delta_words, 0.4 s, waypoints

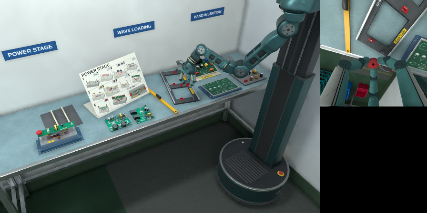R 172 992 1477, 0 100 0, 96 0 27, 22, tips 0 -20 152, 16 9 152, -16 9 152. Base. Camera 1145, 0 62 78, 100 1 0

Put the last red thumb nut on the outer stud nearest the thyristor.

R away 2 cw 1 close 15t500508497i489494495m511494495 B496500527
